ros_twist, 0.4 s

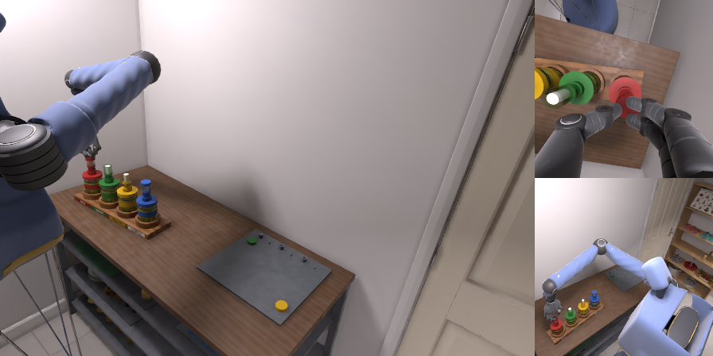R 634 341 261, 0 3 -100, 1 100 3, 6, tips 0 -15 175, 15 13 176, -15 15 176. Base. Camera -345 -1066 951, 82 38 -44, 46 -88 10

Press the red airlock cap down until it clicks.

twist: {linear: {x: 0.019, y: -0.106, z: 0.098}, angular: {x: 0.00, y: 0.00, z: 0.00}}
gripper: {position: 0.053}
thumb: {thumb_x: 0.000, thumb_y: -0.071, thumb_z: 0.006}
index: {index_x: 0.000, index_y: 0.063, index_z: 0.004}
middle: {middle_x: 0.000, middle_y: 0.058, middle_z: 0.004}
cmd_vel: {linear: {x: 0.000, y: 0.000}, angular: {z: 0.000}}
